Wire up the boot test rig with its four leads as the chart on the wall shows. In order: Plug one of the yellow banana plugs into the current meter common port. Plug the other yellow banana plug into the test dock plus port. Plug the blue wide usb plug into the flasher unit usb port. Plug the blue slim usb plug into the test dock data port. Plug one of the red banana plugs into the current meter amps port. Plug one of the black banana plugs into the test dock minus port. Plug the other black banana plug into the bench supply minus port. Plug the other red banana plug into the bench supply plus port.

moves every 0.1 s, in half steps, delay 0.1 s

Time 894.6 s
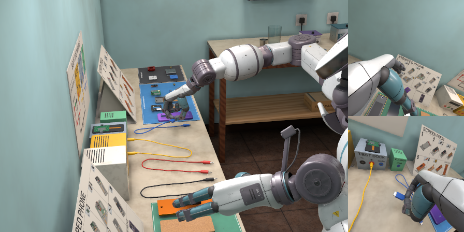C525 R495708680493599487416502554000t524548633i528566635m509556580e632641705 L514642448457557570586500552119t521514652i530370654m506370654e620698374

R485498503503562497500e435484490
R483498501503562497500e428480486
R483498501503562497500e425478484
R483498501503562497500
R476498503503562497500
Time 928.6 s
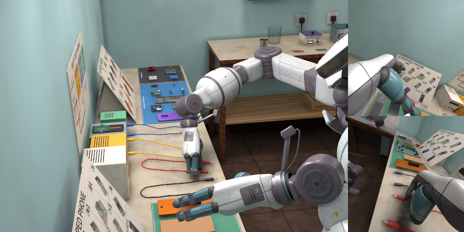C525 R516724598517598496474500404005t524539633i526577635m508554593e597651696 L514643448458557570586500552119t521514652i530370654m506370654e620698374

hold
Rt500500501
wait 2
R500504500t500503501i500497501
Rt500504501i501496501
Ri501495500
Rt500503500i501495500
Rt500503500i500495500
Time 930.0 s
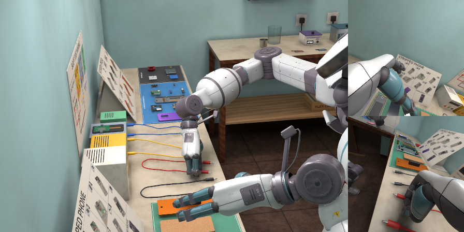C525 R516724598517598495474500404000t524545633i527568636m508554593e597651696 L514642448458557570586500552119t521514652i530370654m506370654e620698374

Rt504525486i505478485
Rt503520489i502481488m500500496
Rt504518491i503483490m500500496
Rt504516492i503485491m500500496
Rt503514494i502487493m500500496
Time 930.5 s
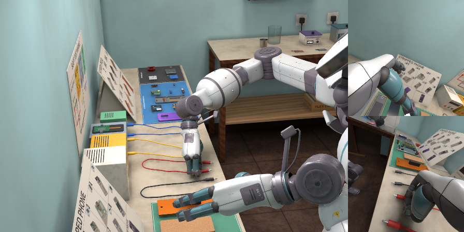C525 R517725598517598496474500404000t523548632i528566634m509554587e597651696 L514642448458557570586500552119t521514652i530370654m506370654e620698374

R499498502t503511495i502489494m500501497
R496482502t503509496i501491495
R493464502500504500500t502507497i499493496m500501500
R486458504502524501500t502505498i499494497e515474507
R482466506502544504500t502503499i499497499
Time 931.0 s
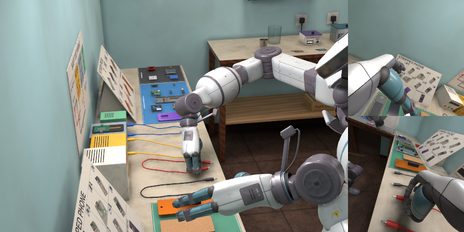C525 R516721598517598495473500404000t523548633i529566635m509555583e597650696 L514643448458557570586500552119t521514652i530370654m506370654e620698374

R479476506502556504500
R481482505502560504500i500496498m500500501
R482488506502560504500t502505498
R483490504502560504500i501495497m499500500e526482509
R483490504502560504500t501506497i501494497m500500499e519482505
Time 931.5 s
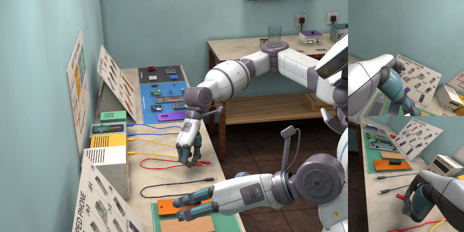C525 R511715600512599491434501425000t523547633i528566636m509555584e604645699 L514642448458557570586500552119t521514652i530370654m506370654e620698374

R485490503505560504500
R485492503505560504500t502507496i502493496
R485496503505560504500m500500499
R482494503506560502500t502508496i501492495m500500498
R483494501504558501500e465496486
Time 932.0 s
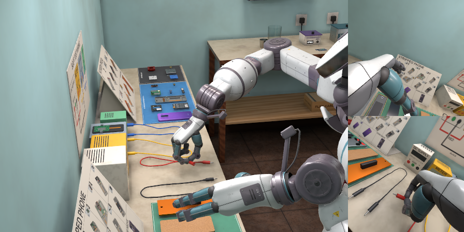C525 R506713601504599490405501468000t524547633i529566636m509555583e606643700 L514643448458557570586500552119t521514652i530370654m506370654e621698374

R483494501504560501500t502509496i501491495m500501498e456494484
R485494503506560502500e449492480
R485496503507560501500
R482494503507560498500
R482496503505560497500m500500498
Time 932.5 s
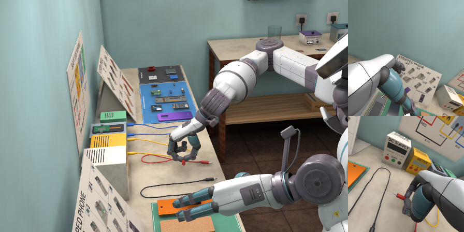C525 R502712601499600492402500519000t523547633i528566636m509556580e596642695 L514642448457557570585500552119t521514652i530370654m506370654e620698374

R483498501505560497500e424494460
R483496501508560496500e419490453
R483496501507560495500e420492449
R480496502507560495500e423498448
R479498503505560494500e427500447
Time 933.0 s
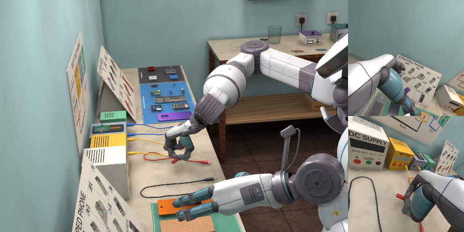C525 R498710602498600496424501565000t523547633i528566636m509556578e578641686 L514642448458557570586500552119t521514652i530370654m506370654e620698374

R479498503505560494500e432492448
R479496503505560494500e434468442
R477498502504560493500e436452439
R472494502502558494500e444442440
R462500505502552494500e448442438
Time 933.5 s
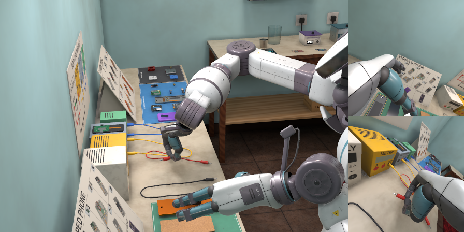C525 R492709603500600499466501594000t523547633i528566636m509556578e562636673 L514642448457557570585500552119t521514652i530370654m506370654e620698374

R452500507502542494500e453440437 Le503500500
R451510506503526497500e461450447
R459518502e474466460
R473516501500502500500e483480473
R486508501
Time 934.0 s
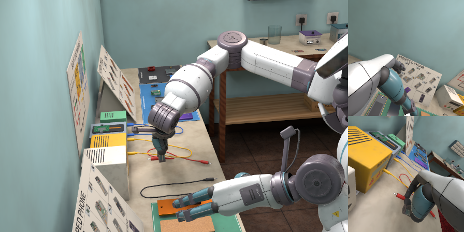C525 R482711604503600500496500600000t523547633i528566636m509556578e552624659 L514643448458557570585500552119t521514652i530370654m506370654e620698374

Rt502508496i502492495
Rt501505497i501495497
Rt502504498i501496498
hold
R498502499t501505498
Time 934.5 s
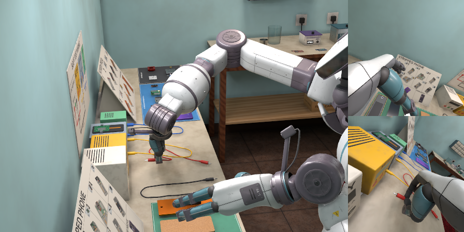C525 R480712604503600500496500600000t524547633i528566636m509556578e552623658 L514642448458557570586500552119t521514652i530370654m506370654e620698374

hold
hold
hold
R483500499501502496500
R464502496502504491500t501504498m500500501
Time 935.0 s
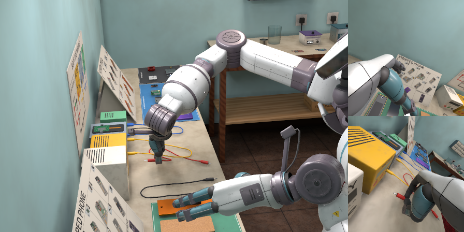C525 R480712604503600500496500600000t524547633i528566636m509556578e551623658 L514642448458557570586500552119t521514652i530370654m506370654e620698374

R448504493500506487500m500500502
R443504494502506486500
R451502496
R463502498501502496500e479502466
R477500499t501505497i501495497m500500499
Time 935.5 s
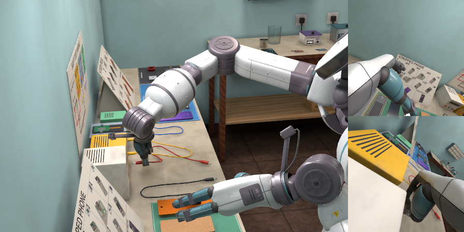C525 R468713603513599500500499600000t524547633i528566636m509556580e544626648 L514643448458557570585500552119t521514652i530370654m506370654e620698374

R486498498t500503498i500497498
R493502499m500499501
R493500499500500503500m500499502
R493500499t501504499
R493498499
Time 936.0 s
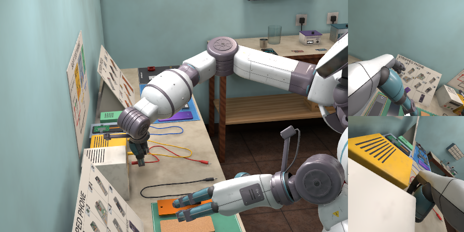C525 R465713603513599501501499600000t524547633i528566636m509555581e542626645 L514643448458557570586500552119t521514652i530370654m506370654e621698374

R493500499
R493500499
Rt501504498i501496498m500500501
Ri501495498m500501500
Rt501505498i501494497m500501499
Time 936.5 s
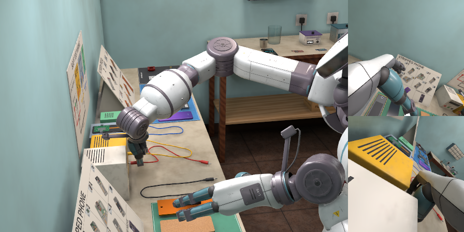C525 R464713602512599501501499600000t523548633i528566636m509555582e542627644 L514642448458557570586500552119t521514652i530370654m506370654e621698374

Rt502506497m500501498
Ri502493496m500500498
R494500500t502507497m500500498
R491500498
R487500497500500503500
R485502496499500504500
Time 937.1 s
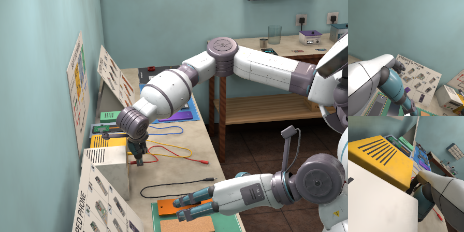C525 R464713603512599501501499600000t524548634i529566636m509556579e542627644 L514642448457557570586500552119t521514652i530370654m506370654e620698374

R487502497499500504500
R484500497499500504500
R483498496500498506500
R480498493
R481500495
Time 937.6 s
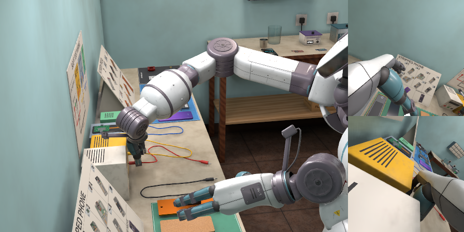C525 R462713602509600500501500600000t523548634i529567637m509556579e542627644 L515642448457557570586500552119t521514652i530370654m506370654e620698374

R484502494499500502500
hold
hold
R491500495
hold
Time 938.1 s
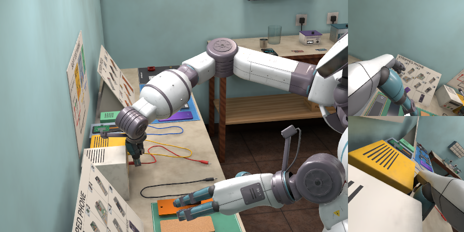C525 R461713602507600500501500600000t519547634i529568637m509556579e541627643 L515642448457557570586500552119t521514652i530370654m506370654e620698374

R491500495t506513493i501485491m500500501
R488500493t508521487i504478485m500499502
R488498490t509526483i504473480m500500501
Rt509526482
R492500491i505472479m500500499
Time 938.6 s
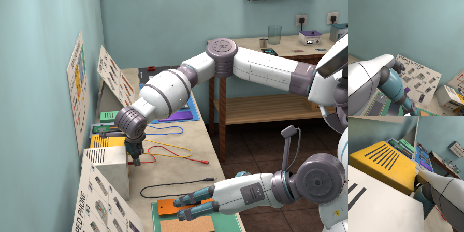C525 R460713602507600500502500600000t518548634i527568638m509555580e541627643 L514642449457557570586500552119t521514652i530370654m506370654e621698374

R494500492m500500499
hold
Rt509521487i505477484
R496500492t503509496i501490495
R499500492t500499500i499500500
R501500493i500501500
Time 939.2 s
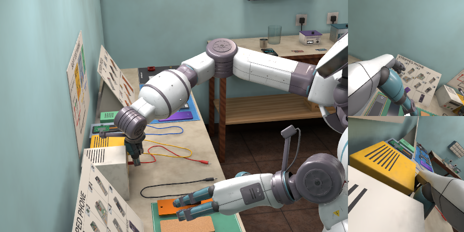C525 R460713602507600500502500600000t517548634i527568638m509556579e541627643 L514642448457557570586500552119t521514652i530370654m506370654e621698374

R501500493t500498500
Ri500500499
Rt500496500i500501499
Rt502494500i500505499m500499504
Rt504493500i500507498m500499508
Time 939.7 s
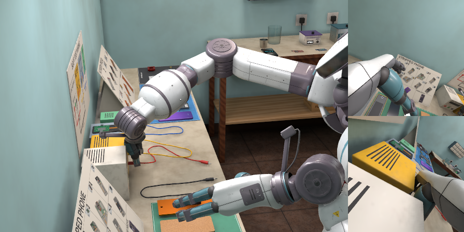C525 R460713601507600500501500600000t517545634i527572638m509556579e541627643 L514643448458557570586500552119t521514652i530370654m506370654e621698374

Rt505496499i500506497m500498509
Rt505499499i500502498m500500508
Ri500499500m500500506
Ri500498501
hold
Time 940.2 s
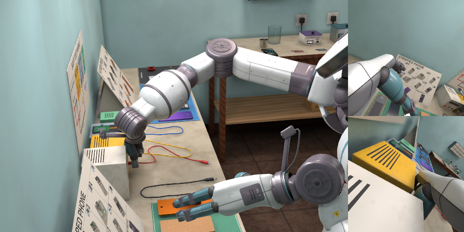C525 R460713601507600500501500600005t524541633i527577635m509554591e541627643 L514642448458557570586500552119t521514652i530370654m506370654e621698374

Ri500499500
Rm500500501
R506490500t500499500
R514468499e509474508
R526454493502488501500
R540454484503466503500
R546470476505446504500
